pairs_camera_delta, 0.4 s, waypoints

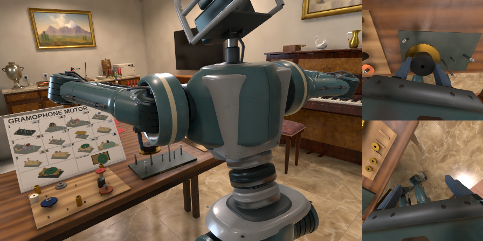R 376 -26 1061, 7 96 27, 100 -5 -7, 110. L -135 106 977, 7 96 28, 92 -17 35, 54. Base. Camera 1272, -6 -96 -28

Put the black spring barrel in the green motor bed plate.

R: position x=+0 y=+0 z=+0 | L: position x=+2 y=+6 z=-1 rotation rx=+0.1 ry=+0.0 rz=+0.0 grip=-6 | base forward=+0 left=+0 turn_left=+0.0
